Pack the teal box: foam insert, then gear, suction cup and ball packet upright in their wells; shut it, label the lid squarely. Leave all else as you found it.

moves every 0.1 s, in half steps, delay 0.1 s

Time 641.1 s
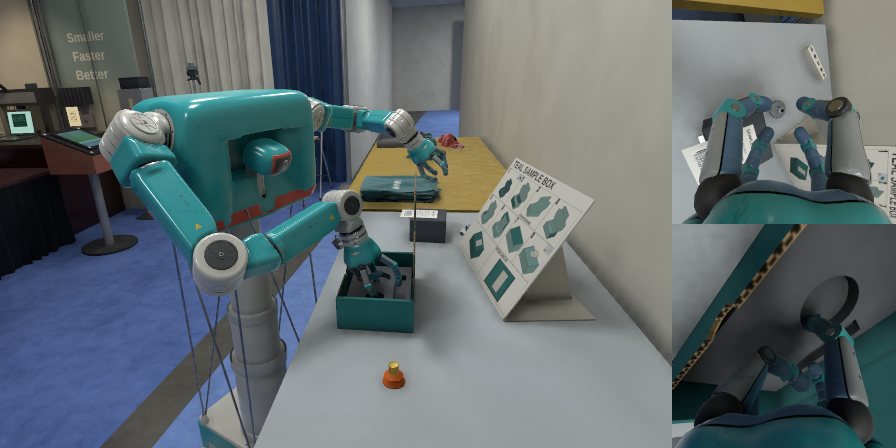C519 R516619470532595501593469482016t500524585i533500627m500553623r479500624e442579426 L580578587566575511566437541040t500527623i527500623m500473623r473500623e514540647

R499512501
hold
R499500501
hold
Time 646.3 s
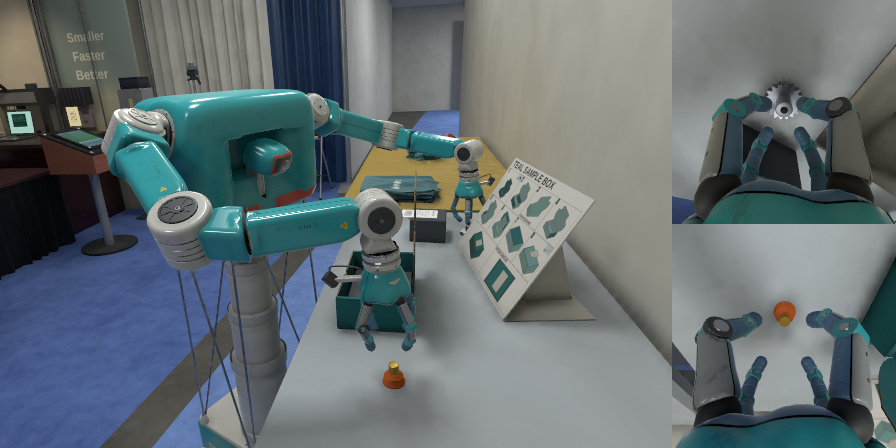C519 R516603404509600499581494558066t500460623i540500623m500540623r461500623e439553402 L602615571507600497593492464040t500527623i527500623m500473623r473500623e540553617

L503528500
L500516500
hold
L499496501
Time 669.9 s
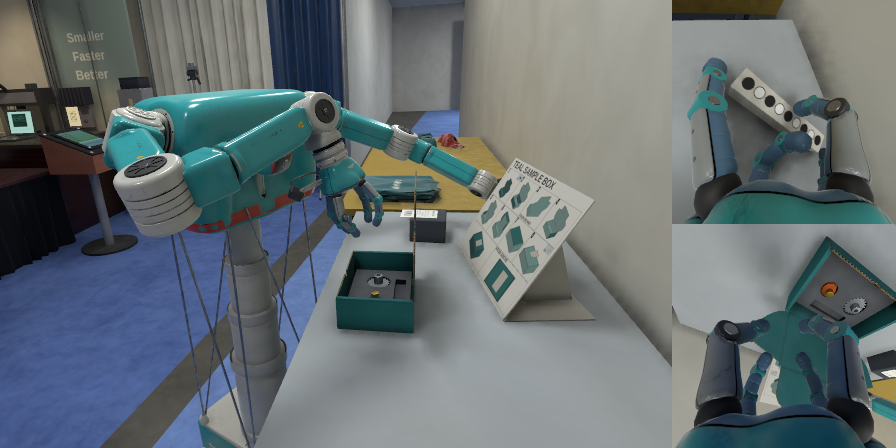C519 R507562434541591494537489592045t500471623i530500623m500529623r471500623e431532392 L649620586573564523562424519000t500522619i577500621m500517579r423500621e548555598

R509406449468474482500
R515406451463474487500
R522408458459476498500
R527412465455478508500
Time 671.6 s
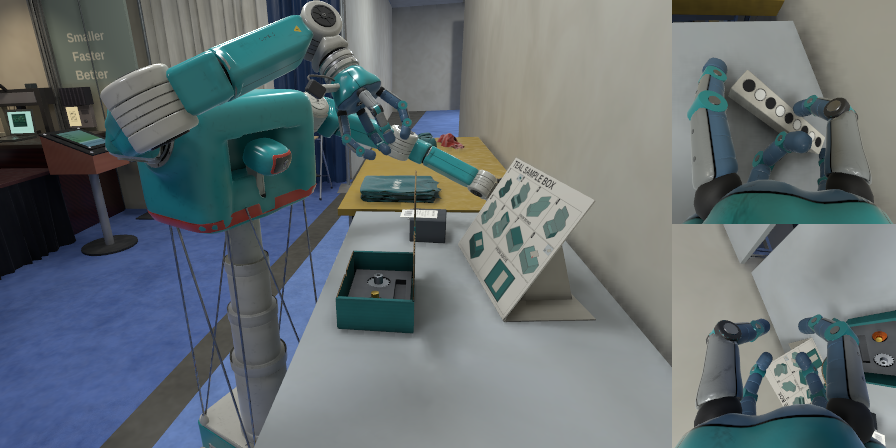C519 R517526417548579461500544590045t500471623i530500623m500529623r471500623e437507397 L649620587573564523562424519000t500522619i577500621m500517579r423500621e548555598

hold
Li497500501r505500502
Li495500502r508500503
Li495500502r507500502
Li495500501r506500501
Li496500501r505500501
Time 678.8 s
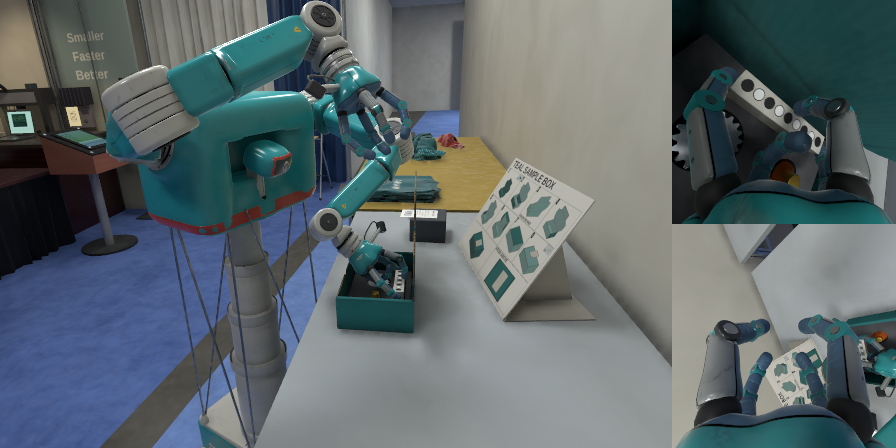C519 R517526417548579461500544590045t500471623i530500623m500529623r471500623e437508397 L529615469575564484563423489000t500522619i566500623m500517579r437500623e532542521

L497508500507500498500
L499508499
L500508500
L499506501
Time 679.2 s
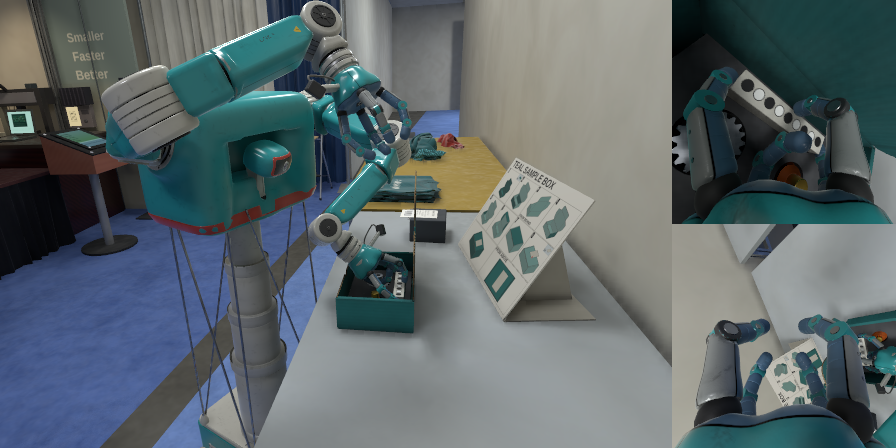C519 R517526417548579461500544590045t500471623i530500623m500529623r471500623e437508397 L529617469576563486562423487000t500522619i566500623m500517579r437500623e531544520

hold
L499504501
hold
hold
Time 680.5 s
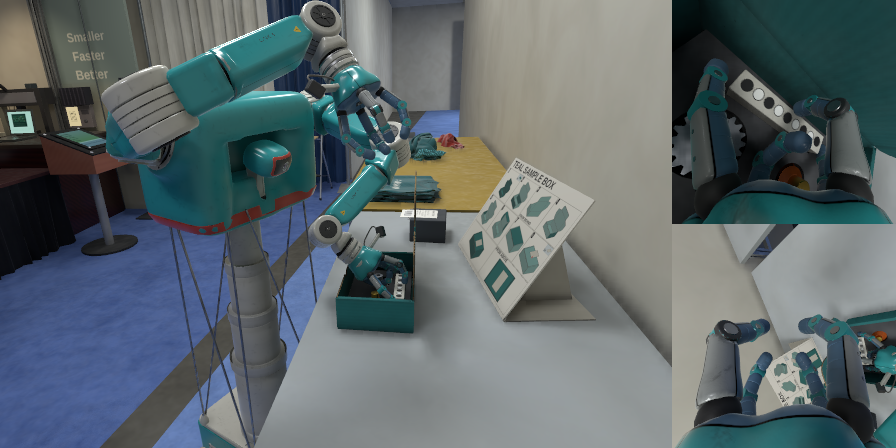C519 R517526417548579461500544590045t500471623i530500623m500529623r471500623e437508397 L529617469576563485562423488000t500522619i575500622m500517579r425500621e531545520

Lr489500495
Lr494500497
Lr501500501
L497492500r506500504
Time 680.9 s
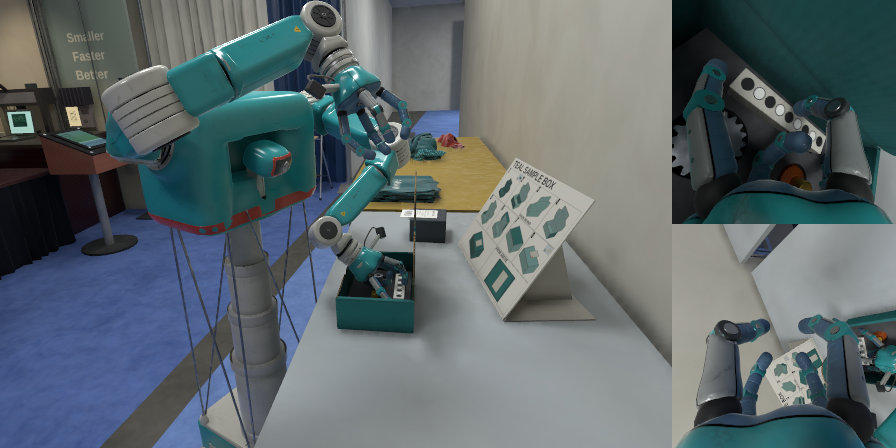C519 R517526417548579461500544590045t500471623i530500623m500529623r471500623e437508397 L529618469576564486562423487000t500522619i576500621m500517579r416500617e531545520

L493474502
L486452503
L473430505
L464418510500502503500i501500500
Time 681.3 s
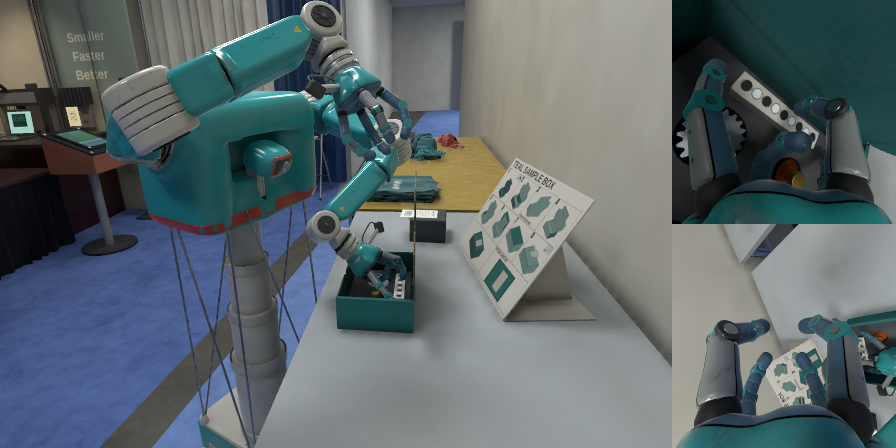C519 R517526417548579461500544590045t500471623i530500623m500529623r471500623e437508397 L526611470576564486562423487000t500522619i576500621m500517579r421500621e532540520

L463420517500506508500r501500500e511430497
L469428525502510515500e522420509
L476438532502514524500
L483446539501518531500
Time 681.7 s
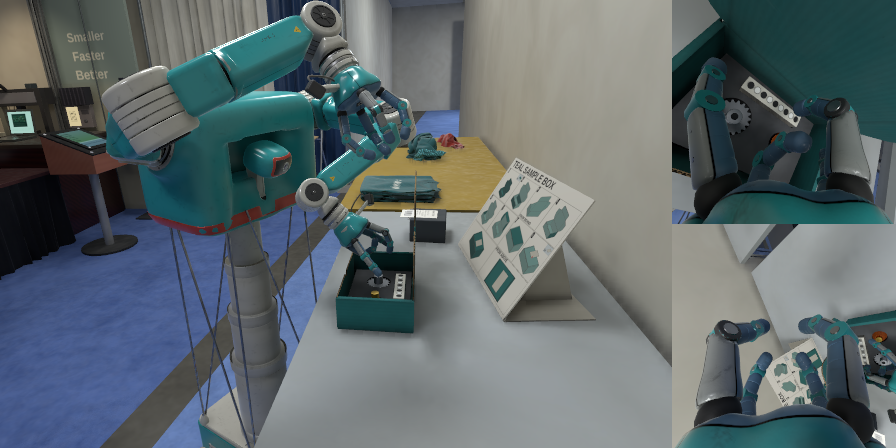C519 R517526417548579461500544590045t500471623i530500623m500529623r471500623e437508397 L518594475566572481570431481000t500522619i577500621m500517579r422500621e537525523

L488452543500522535500
L489456544500524538500
L489456544500524538500
L490458540500522535500
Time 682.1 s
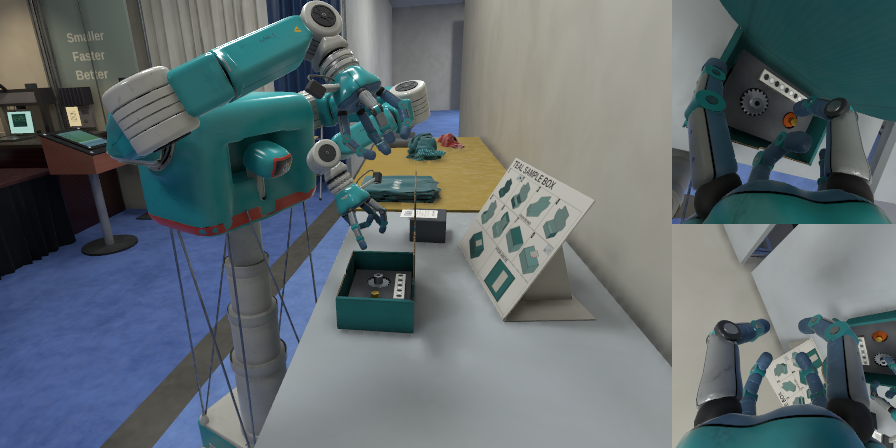C519 R517526417548579461500544590045t500471623i530500623m500529623r471500623e437508397 L515585484540587471581452467000t500522619i577500621m500517579r422500621e549517542

L494472524501514523500
hold
hold
hold
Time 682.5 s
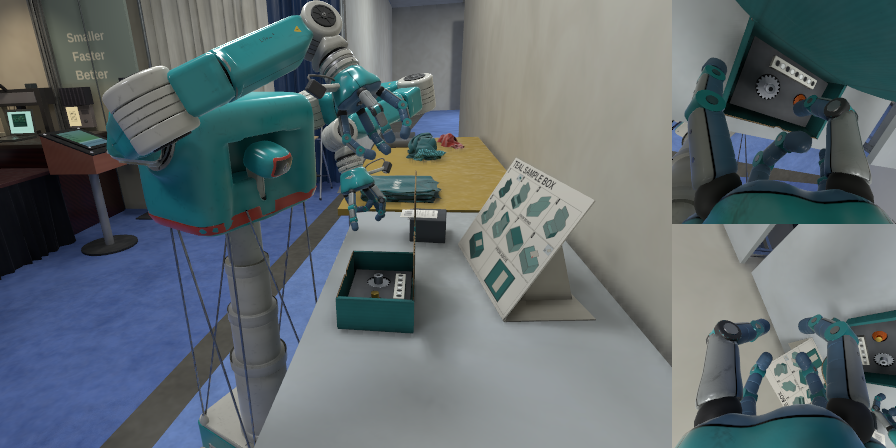C519 R517526417548579461500544590045t500471623i530500623m500529623r471500623e437508397 L514581487529591469583460461000t500522619i577500621m500517579r422500621e552515549

hold
hold
B500500502
B500500509
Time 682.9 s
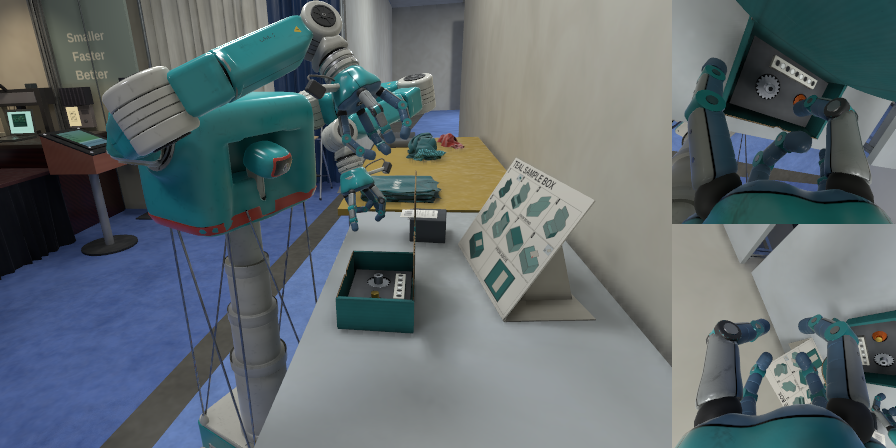C519 R517526417548579461500544590045t500471623i530500623m500529623r471500623e437508397 L514582487529591469583460461000t500522619i577500621m500517579r422500621e552515549

B500500521
L499496504 B500500532
R499496504 B500502541
B500503549
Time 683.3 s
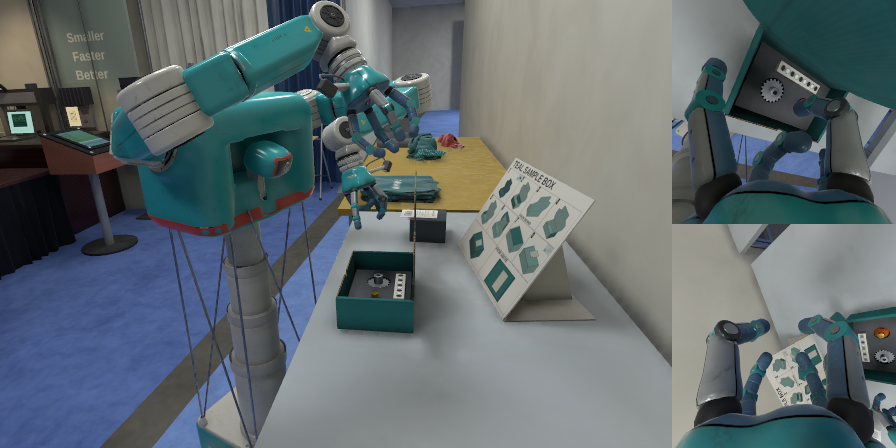C519 R524525423551579465494544590045t500471623i530500623m500529623r471500623e448508397 L516581493531591472586460467000t500522619i577500621m500517579r422500621e549515559

R503498500 B500504557
R501498501 B500506564
L499498501 B500508568
B500511571
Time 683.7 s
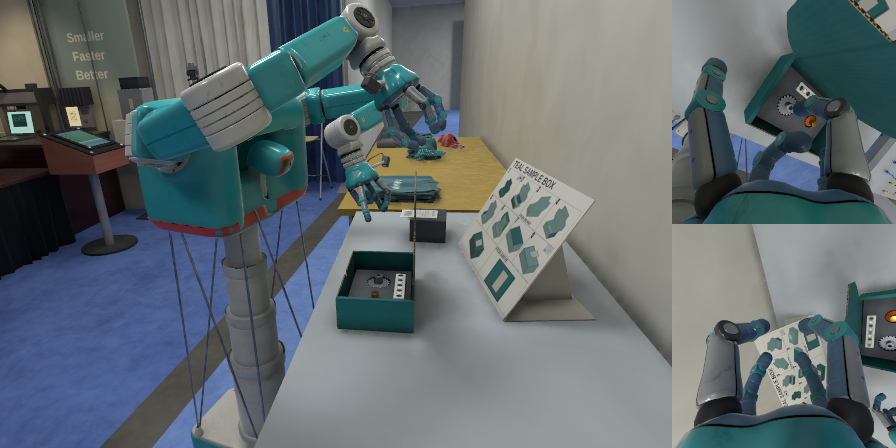C519 R540526440556579475478544587045t500471623i530500623m500529623r471500623e472508401 L520581507536591478590460483000t500522619i577500621m500517579r422500621e540515579

B500513572
B499516573
R499496501 L499496501 B499519571
B499522570
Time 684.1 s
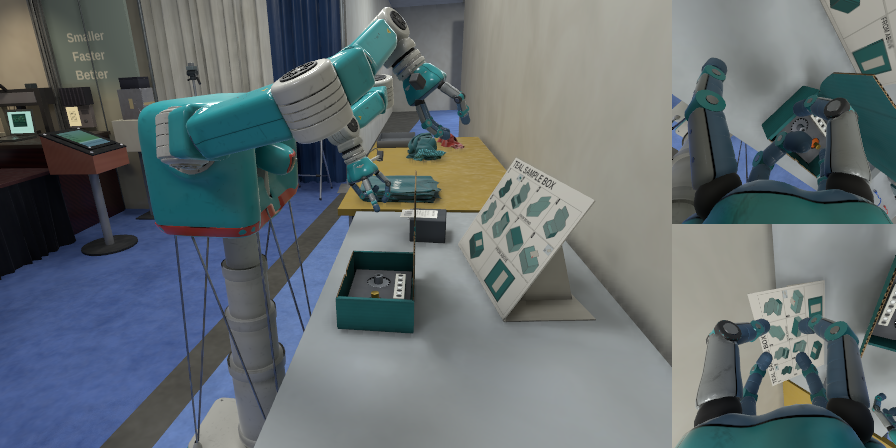C519 R559526469561579490456544578045t500471623i530500623m500529623r471500623e500508411 L522581528540591488591460508000t500522619i577500621m500517579r422500621e524515601

B498525566
R500498500 B499527564
B500529567
B501532556
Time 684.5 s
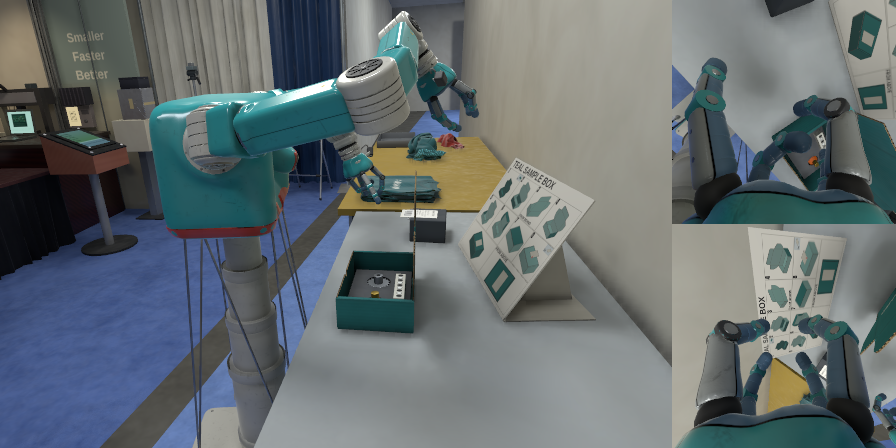C519 R566526490562579501443544569045t500471623i530500623m500529623r471500623e520508425 L519581542542591495589460524000t500522619i577500621m500517579r422500621e507515615

B502534546
B503535542
B504537529
R500498500 L501498501 B505538515
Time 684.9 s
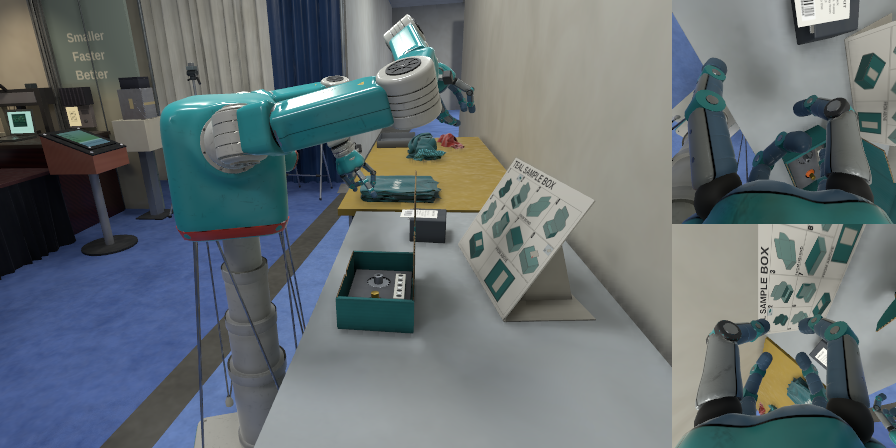C519 R570526509561579510433544560045t500471623i530500623m500529623r471500623e532508436 L515581553542591501584460536000t500522619i577500621m500517579r422500621e495515623

B504539502
R498496496 B498540485
R494494495 B486540478
L493494496 B473536485
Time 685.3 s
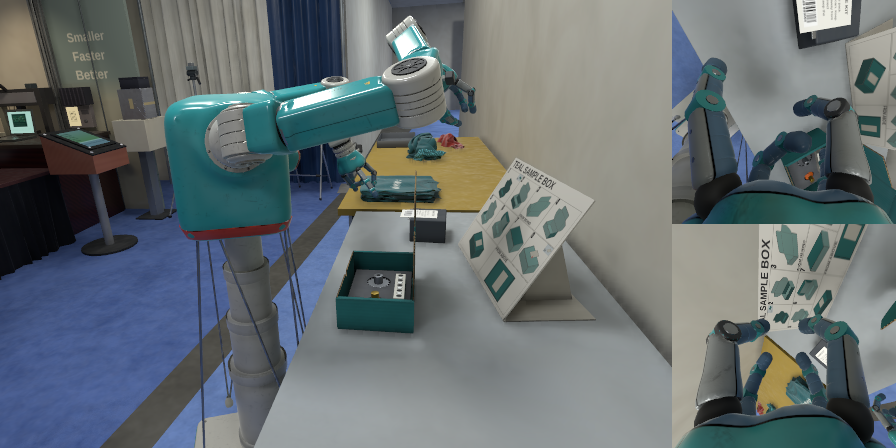C519 R566526498561579505438544565045t500471623i530500623m500529623r471500623e522508429 L515582547542591498587461530000t500522619i577500621m500517579r422500621e499515618

R489492500 B464534475
L496496499 B458532465
B454530460
B455527459
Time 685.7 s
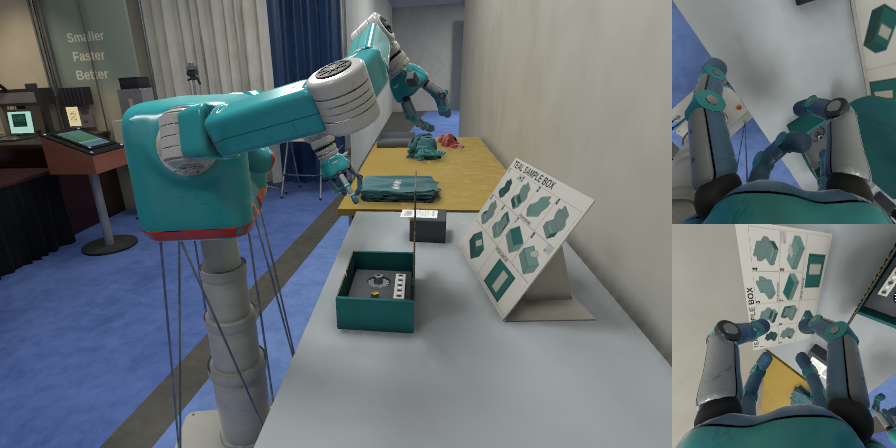C519 R544526479562579497448544573045t500471623i530500623m500529623r471500623e485508415 L501581535541591492590460517000t500522619i577500621m500517579r422500621e495515606

L499498501 B459524463
R501498501 B466521471
B476519483
B488518498
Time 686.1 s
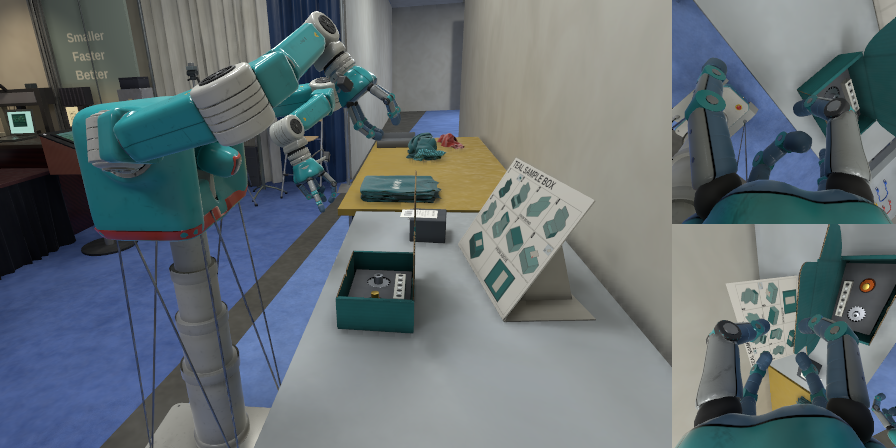C519 R517525462561579487460544580045t500471623i530500623m500529623r471500623e453508407 L483581523540591486592460503000t500522619i577500621m500517579r422500621e490515594

R506500503
hold
L500498503
hold
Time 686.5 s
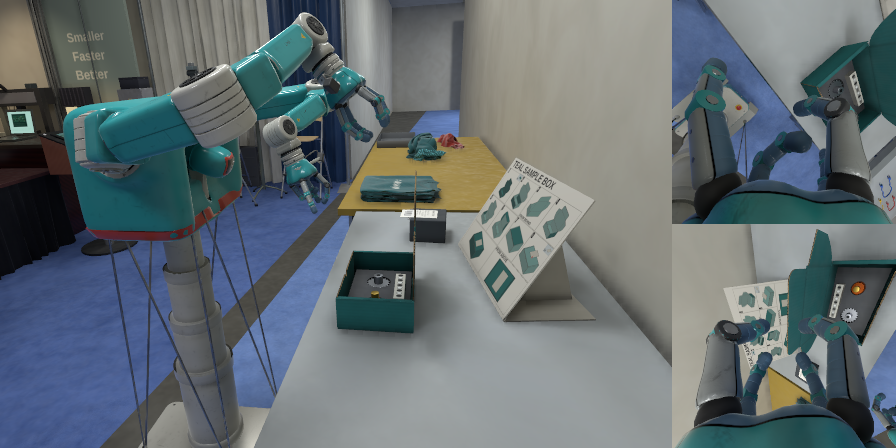C519 R518526464560579488459544580045t500471623i530500623m500529623r471500623e455508409 L483582525540591486592460504000t500522619i577500621m500517579r422500621e487515597

hold
hold
L503498500
hold
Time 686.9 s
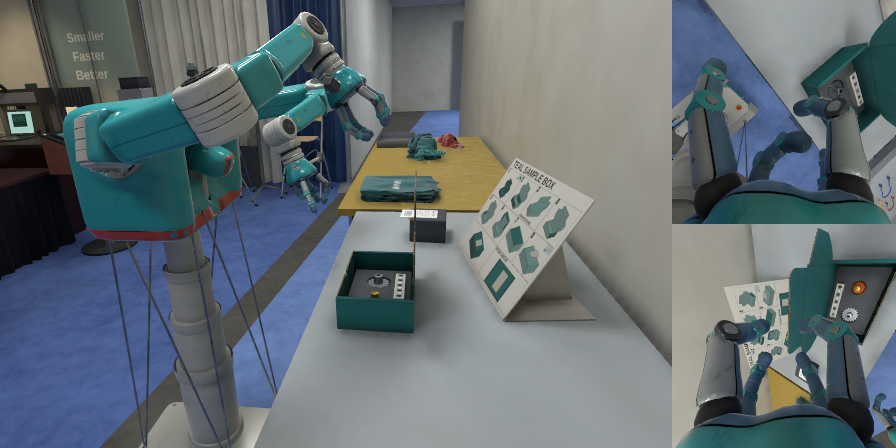C519 R517526464560579488459544580045t500471623i530500623m500529623r471500623e456508409 L482582525540591486592460504000t500522619i577500621m500517579r422500621e487515597

hold
hold
R526496513502498513500 L531500501481508491500t500532504i487500502m500476532r514500502 B500500500
R555498523505498524500 L564502501462518482500t500529504i484500502m500441544r517500502
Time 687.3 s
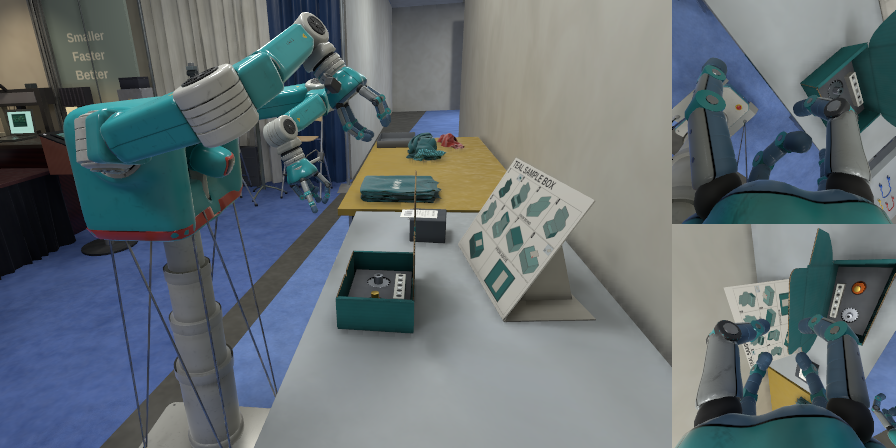C519 R518526463559580488458543580045t500471623i530500623m500529623r471500623e457508411 L483581524541590484591459504000t500523619i577500621m500517580r423500621e487516601

R559526533505498524500 L585502505457520479500i485500501r515500501
R552562526504498520500 L598502503458520478500t500509500i488500500r513500500
R539580514502498515500 L603500500459518476500t500504500i488500500r513500500
R526580510502500513500 L603500500459518479500t500501500i488500500r513500500
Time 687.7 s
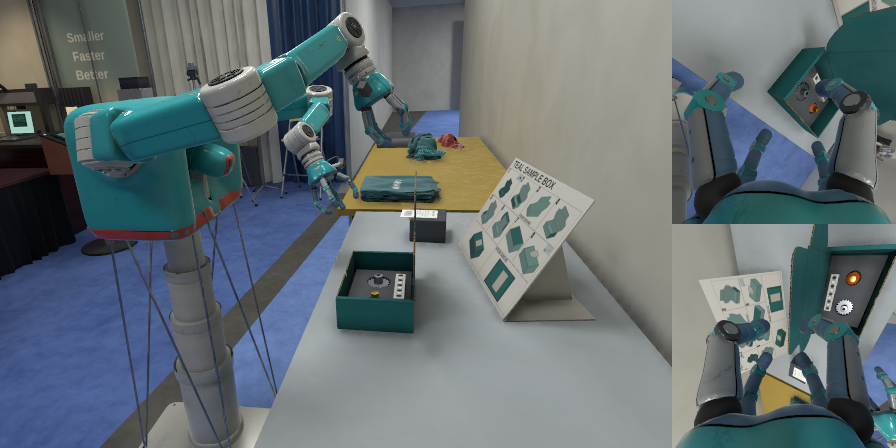C519 R530535469545589492450532581045t500471623i530500623m500529623r471500623e463512422 L503582523549573452585447505076t500552624i558500623m500463623r442500623e481525621

R512546508502500507500 L605500501461518480500t500492500i488500500r513500500
R503514503 L605500501462518479500t500499500i499500500m500501500r502500500
L605500498459518476500t500491500i489500500m500512498r512500500
L603500500456520476500t500499500i497500500m500499500r503500500
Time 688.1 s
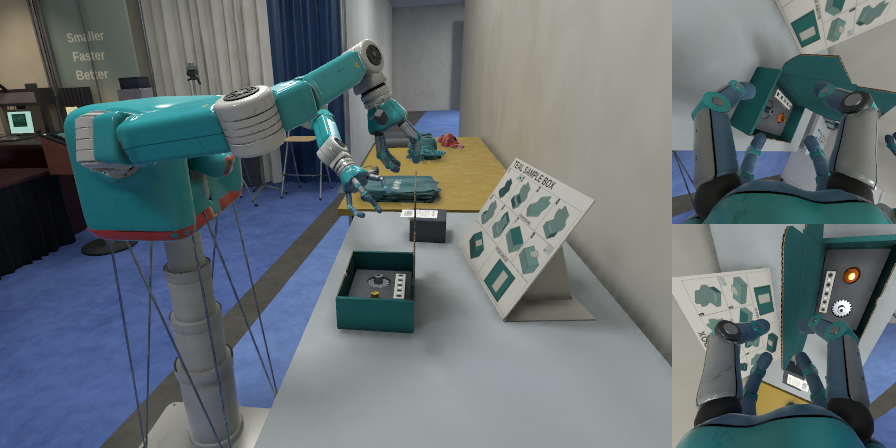C519 R533544470540591493449529581045t500471623i530500623m500529623r471500623e464516423 L529581522549544425576436512074t500549623i547500623m500461623r455500623e477536627

L592502500456520476500t500496500i495500500m500497500r504500500
R497496500 L575502501458518478500t500498500i497500500m500497501r503500500
L541502502474512487500t500487498i482500496m500515496r518500496
Lt500497500i499500500m500498500r499500500
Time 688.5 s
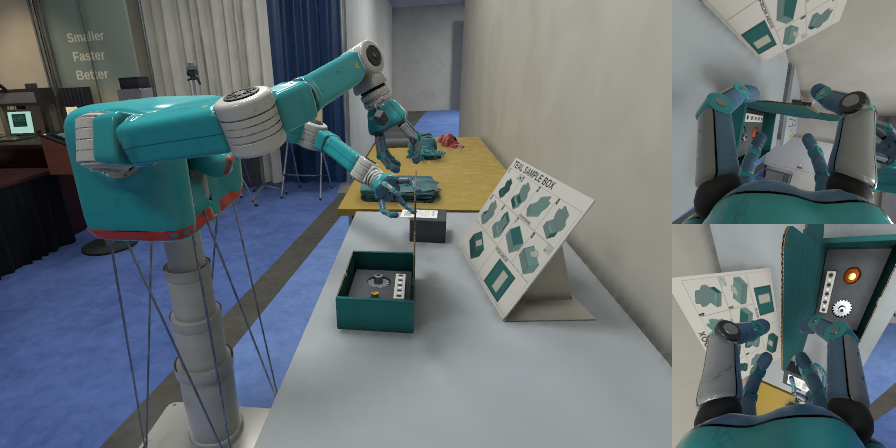C519 R533544470541591493449529581045t500471623i530500623m500529623r471500623e464516423 L544581522542516411569430520070t500544623i541500623m500461623r460500623e475553622

L500496500
Lr491500502
hold
R500500500501500501500 Li502500500
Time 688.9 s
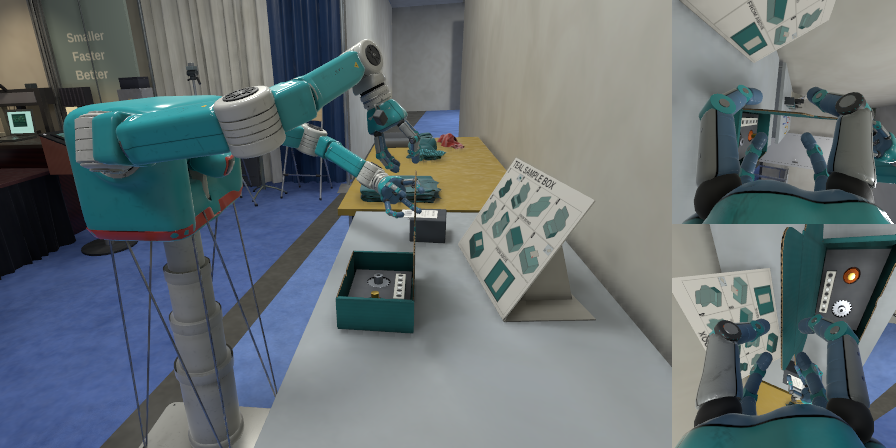C519 R533544471541591493449529581045t500471623i530500623m500529623r471500623e464516423 L545581523542515410568430521069t500542623i541500623m500459623r459500623e475553622

R508512494502500513500
R518528489504502522500
R521536489504502522500
R515536489504502517500 L499496499
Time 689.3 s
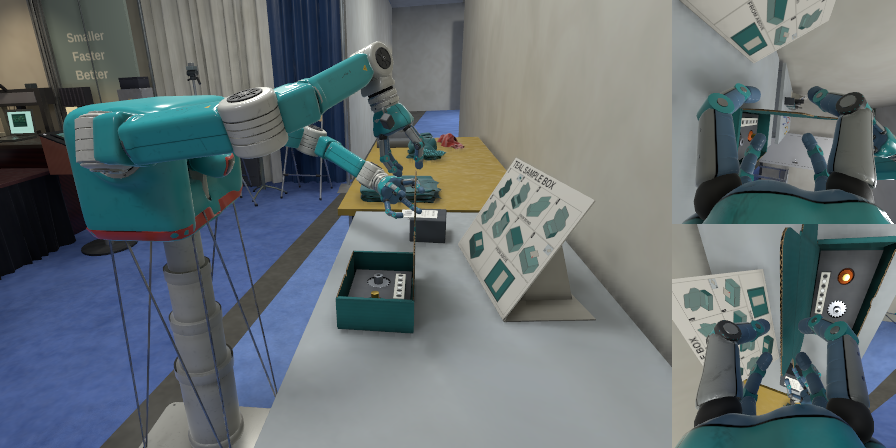C519 R535549469530595494447522582045t500471623i530500623m500529623r471500623e466517428 L545581523542515410568430521070t500542623i541500623m500459623r459500624e475553622

R510532492503502508500 L497496497
R506528497 L497496497499500499500
R501516499500500500500
hold
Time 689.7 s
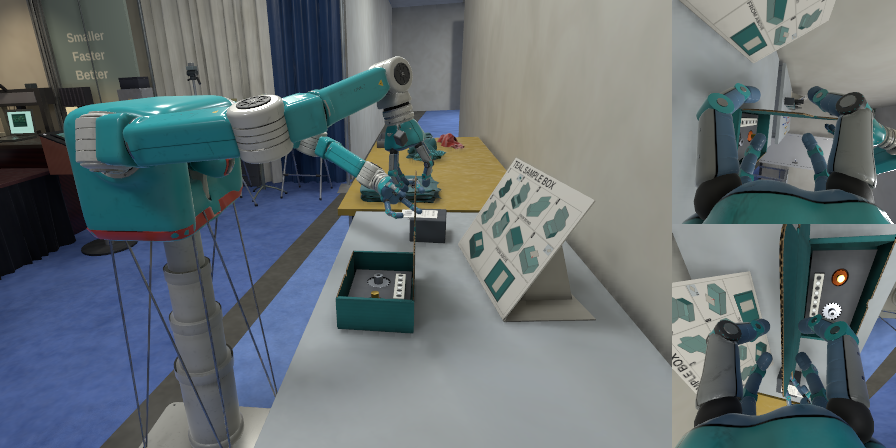C519 R538556468524597496446517582045t500471623i530500623m500529623r471500623e466520430 L545581522542514410568430521070t500542623i541500623m500459623r459500624e475554622

hold
hold
hold
Rt500504500i495500500m500497500r503500500
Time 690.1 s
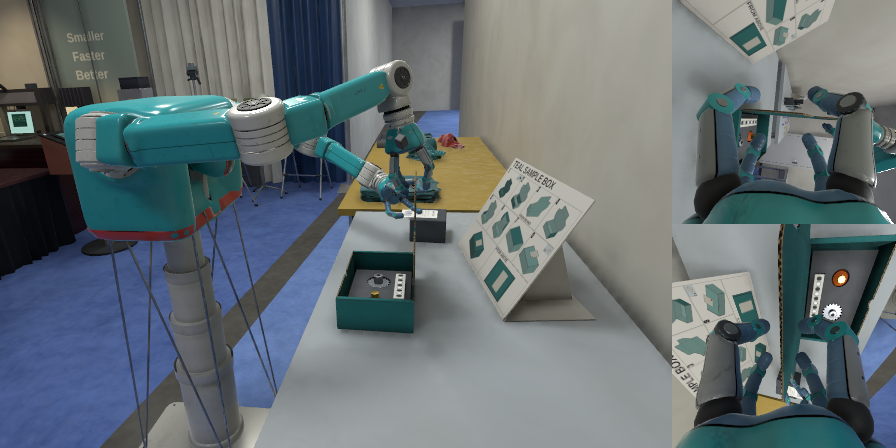C519 R538556468524597496446517582045t500471623i530500623m500529623r471500623e466520430 L545581522542514410568430521070t500542623i541500623m500459623r459500624e475554622

Rt500505500m500496500r504500500
Rt500505500i494500500m500496500
Rt500505500i494500500m500496500r504500500
Rt500505500i494500500m500496500r504500500
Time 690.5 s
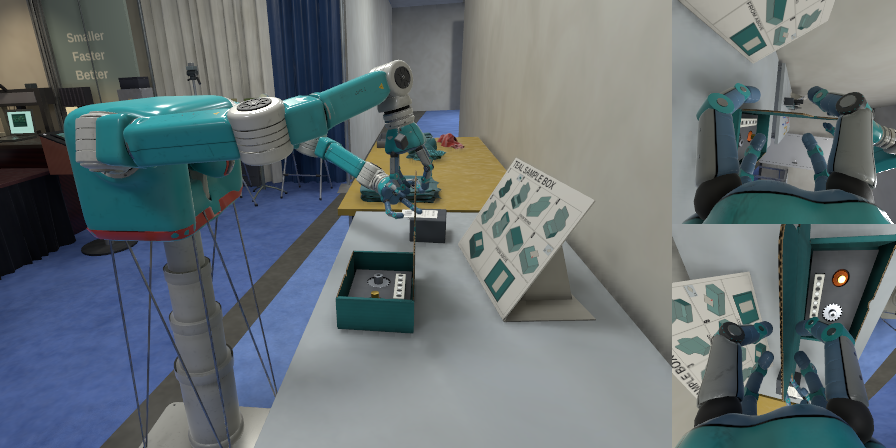C519 R538556468524597496446517582036t500476623i524500623m500525623r475500623e466520430 L545581522542514410568430521070t500542623i541500623m500459623r459500624e475554622

Rt500505500i494500500m500496501r504500501
Rt500505500i494500500m500496501r504500501
Rt500505500i494500500m500495500r505500500
Rt500505500i494500500m500494500r506500500
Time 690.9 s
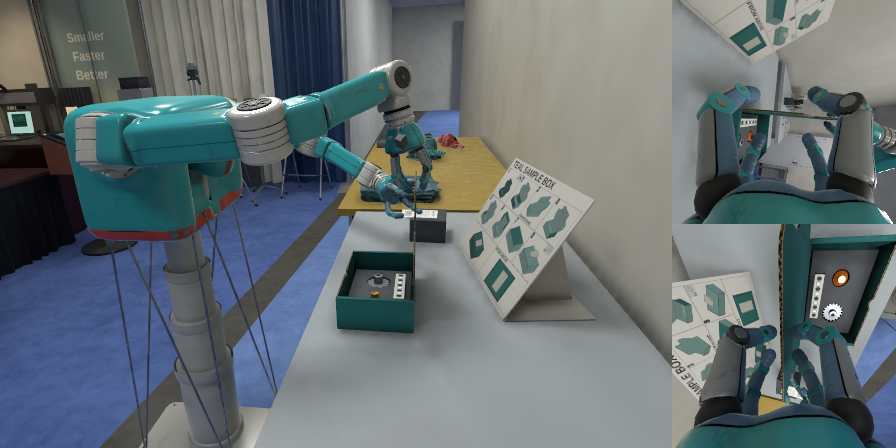C519 R538556468524597496446517582026t500482623i518500624m500522624r478500624e466520430 L545581522542514410568430521070t500542623i541500623m500459623r459500624e475554622

Rt500505500i494500500m500494500r506500500
Rt500505500i494500500m500494500r506500500
Rt500505500i494500500m500494500r506500500
R499498501t500505500i493500499m500494499r506500499
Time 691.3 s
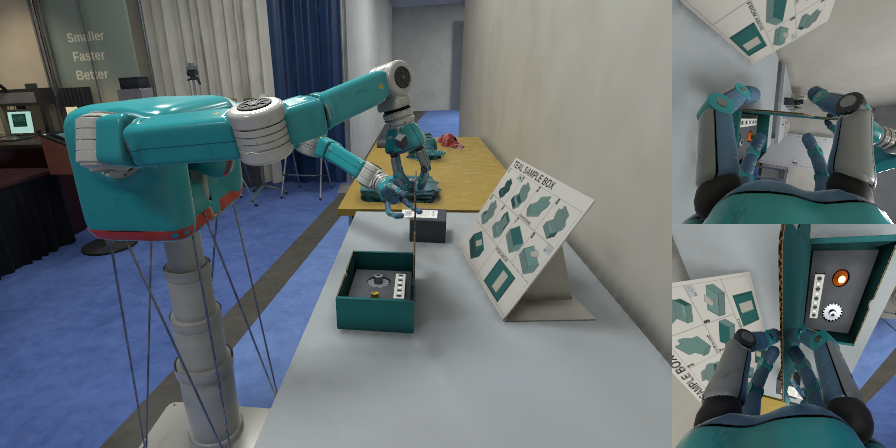C519 R538556468524597496446517582014t500488623i512500624m500515624r485500624e466520430 L545581522542514410568430521070t500542623i541500623m500459623r459500624e475554622

Rt500505500i495500499m500494499r506500499
R496498502499500499500t500500499i499500499m500494500r506500500
R483498504495500485500m500495500r501500500
R471500506494500471500t500507496i490500495m500494496r507500496
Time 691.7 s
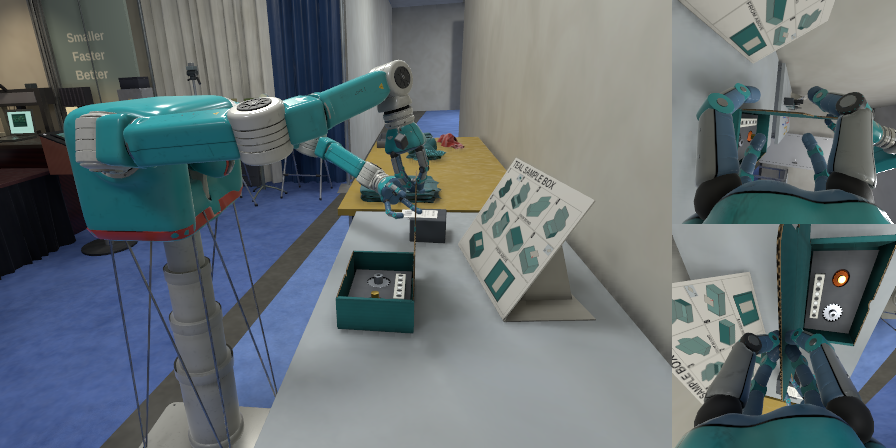C519 R537556468529596494447521582007t500489624i510500624m500509624r490500624e466521427 L545581522542514410568430521070t500542623i541500623m500459623r459500624e475554622

R465504506494500465500t500513494i482500491m500488492r514500491 L497496500
R465506506493500464500t500517491i478500487m500482487r520500487
R466510507493500464500
R469514507493500464500e481514461
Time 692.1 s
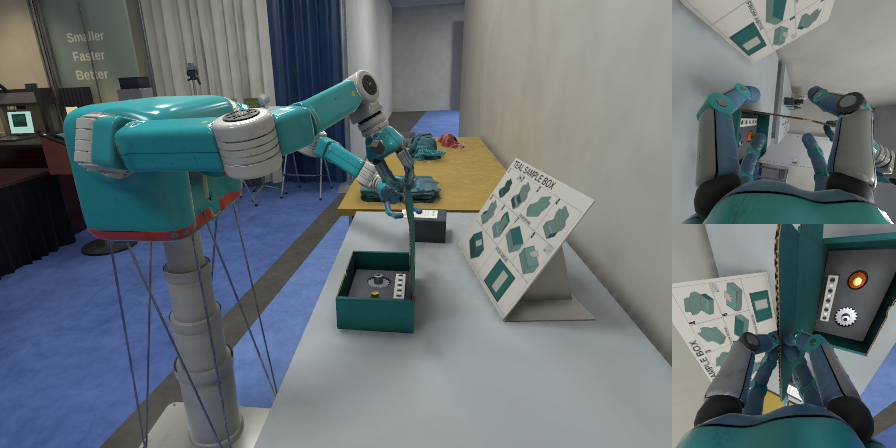C519 R531557469551586490454537581004t500490624i508500624m500508623r490500623e461525416 L545581522542514410568430521070t500542623i541500623m500459623r459500624e475554622

R471518506494500465500i479499487
R472524507494500465500i479499487r520499487
R475530507493500464500
R478532504491500465500
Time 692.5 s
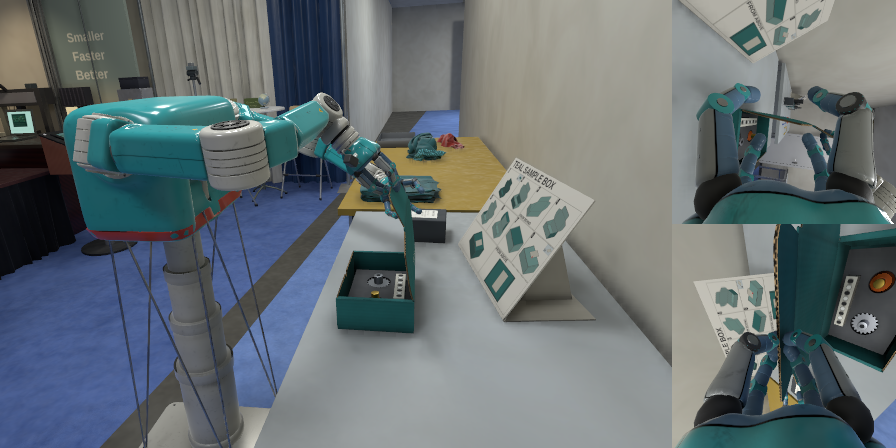C519 R524561470575565486468553578003t500491623i508500623m500508622r491500623e459529411 L545581522542514410568430521070t500542623i541500623m500459623r459500624e475554622

R483534504493500466500
R489534503493500466500t500514492i481499487m500484490r518499488
R493534502491500465500i481499487r518499488
R496532502491500465500i481499488r518499489
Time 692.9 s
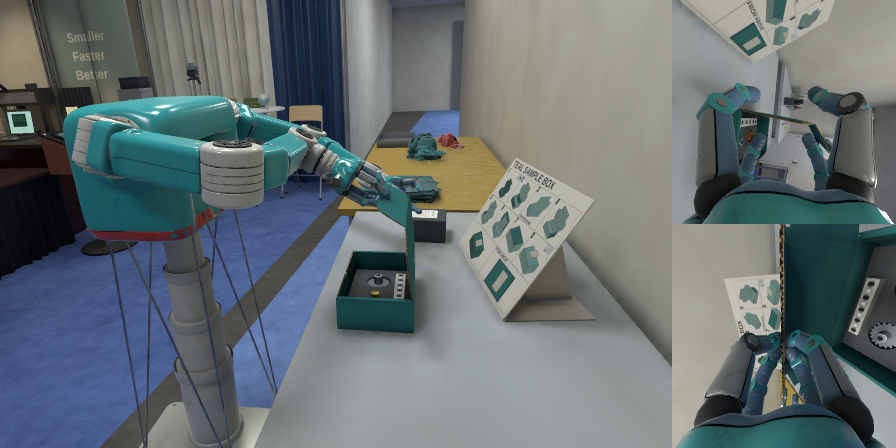C519 R521565471588545483482563576002t500492623i507500623m500507622r492500622e458536410 L545581522542514410568430521070t500542623i541500623m500459623r459500624e475554622

R499532501493500466500i481499487r518499488
R499532501493500466500i481498487r518498488
R501532501491500465500i481498487r518498488
R504532501491500465500i481498487r518498488
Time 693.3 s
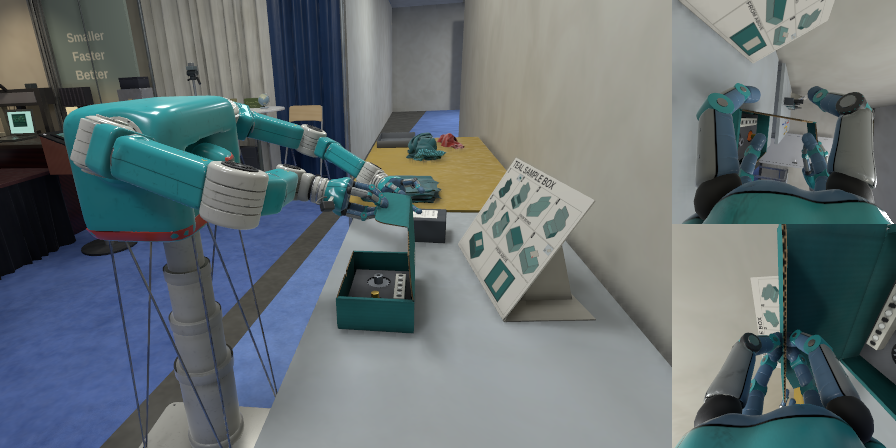C519 R520571471596519481501569572002t500492623i507500623m500508622r491500622e457545412 L545581522542514410568430521070t500542623i541500623m500459623r459500624e475554622

R507532501491500465500i480498487r518498488
R508530500492500468500i480498487r518498488
R504520501495500482500i480498487r518498488
Ri480498486r519498488
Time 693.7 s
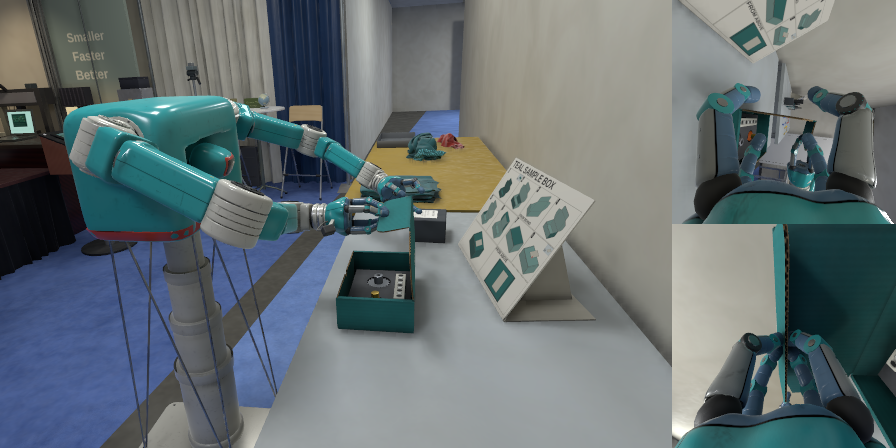C519 R522576471598492481519569569002t500493623i507500624m500508622r491500622e456553415 L545581522542514410568430521070t500542623i541500623m500459623r459500624e475554622

R501504501i480498486r519498488
R501504501497500503500i480498486r519498488
Rt500510494i484498490m500487492r514498491
Rt500503498i494499497m500495497r505499497
Rt500499500i501500500m500501500r499500500
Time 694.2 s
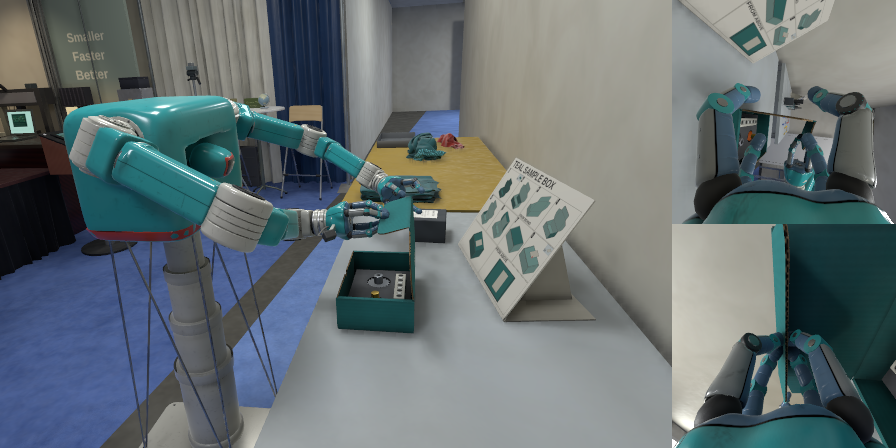C519 R522576471598491481519570569003t500492623i508500624m500508622r491500622e456553415 L545581522542514410568430521070t500542623i541500623m500459623r459500624e475554622

Rt500498500i502500500m500502500r498500500
Rt500497500i503500500m500503500r497500500
Rt500497500i504500500m500504500r496500500
Rt500488499i514500499m500512500r486500500
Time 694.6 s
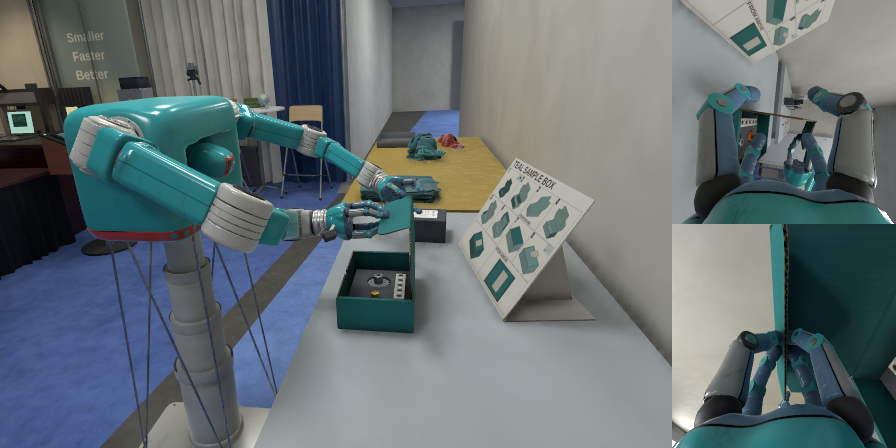C519 R522576471598492482518570569009t500488623i510500624m500511623r488500622e456553415 L545581522542514410568430521070t500542623i541500623m500459623r459500624e475554622

Rt500478499i521500500m500520501r476500500
Rt500468497i526500499m500526500r465500498
Rt500469496i522500500m500522500r465500496
Rt500477496r473500496
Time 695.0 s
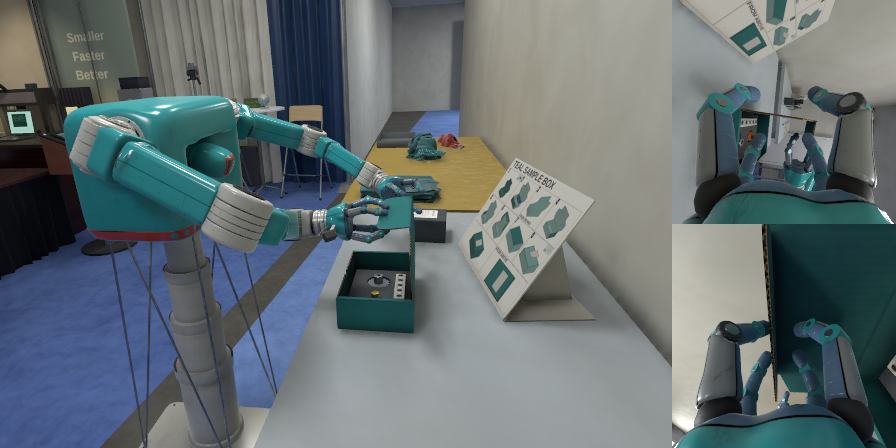C519 R522576471598492482518570569056t500462622i531500623m500531623r461500622e456553415 L545581522542514410568430521070t500542623i541500623m500459623r459500624e475554622

Rt500487498m500507500r483500497
R497494500t500496500r504500502
R490484502t500502501r514500503
R480472504t500506502r515500503
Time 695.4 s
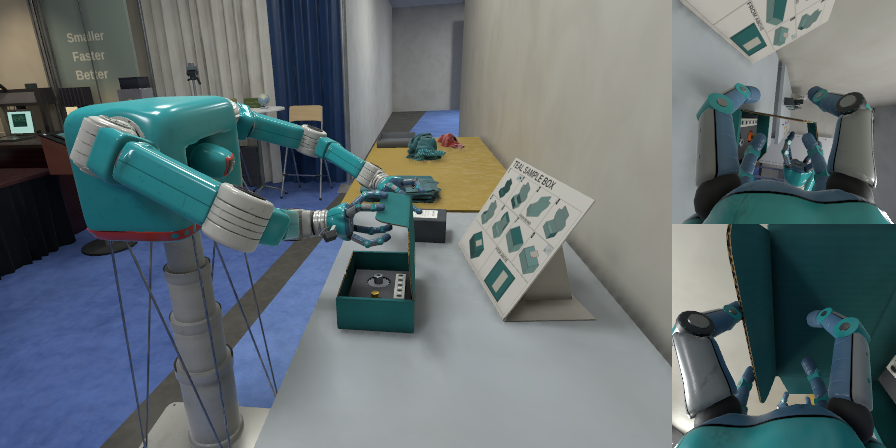C519 R522576471598493481518570569083t500444619i541500623m500541623r445500620e456552415 L545581522542514410568430521070t500542623i541500623m500459623r459500624e475554622

R461472507t500506503i494500499m500494500r508500502e501488496
R445476507t500519501i477500494m500477494r521500498
R442478498505500491500t500531496i463500486m500464486r536500490
R448482482511498483500t500533492i467500485m500467485r538500486e470536473
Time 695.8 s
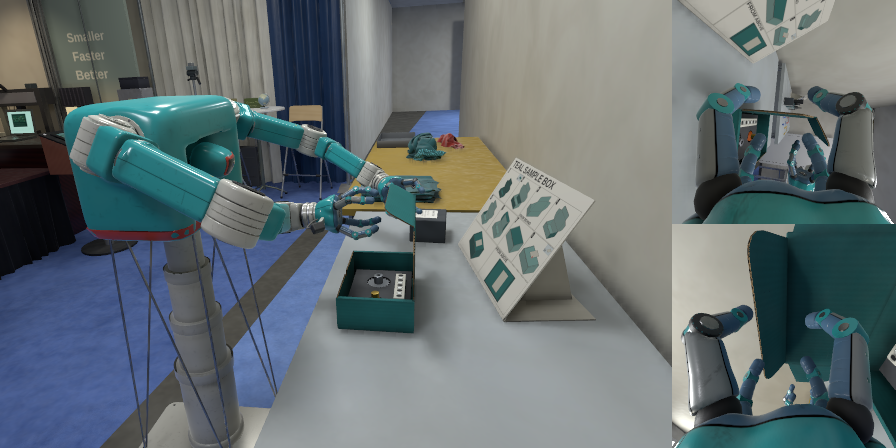C519 R511571472598491481520569570044t500464621i522500619m500522619r470500621e455551414 L545581522542514410568430521070t500542623i541500623m500459623r459500624e475554622

R468484455516494468500t500494502i519500505m500520505r488500503e447548449
R489484433522490455500i531500510m500531510e442532439
R498486422522484449500e451506441
R502488421518478451500r487500501e457492447
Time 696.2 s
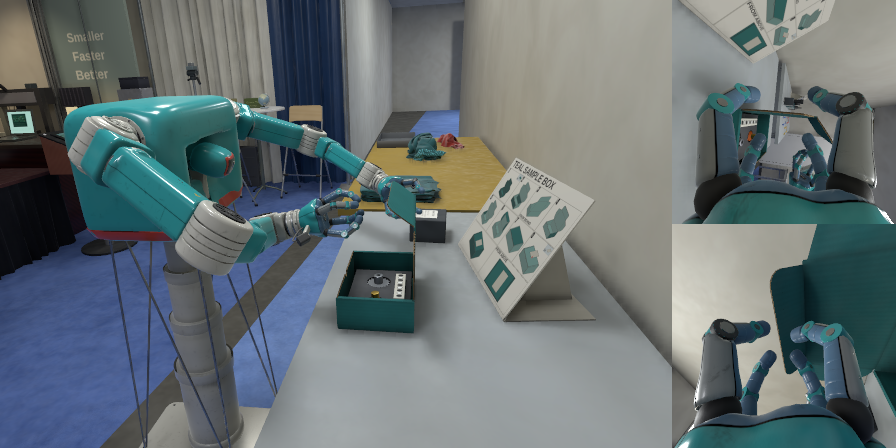C519 R507568461594469484531553579057t500462623i533500623m500533622r466500623e444558402 L545581522542514410568430521070t500542623i541500623m500459623r459500624e475554622

R505490418513474453500e461484451
R508492415509470454500e469482460
R510496415502464459500e473482467
R512498416496460463500e483482477
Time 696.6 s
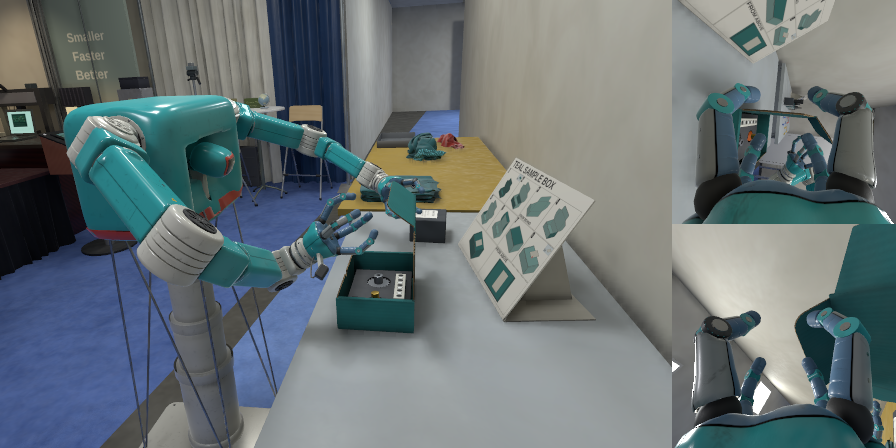C519 R509566441577436502526534591069t500459623i541500623m500541623r458500623e437554392 L545581522542514410568430521070t500542623i541500623m500459623r459500624e475554622

R513500417490456469500
R516502420485454475500
R516506423477454484500
R519508428470456491500
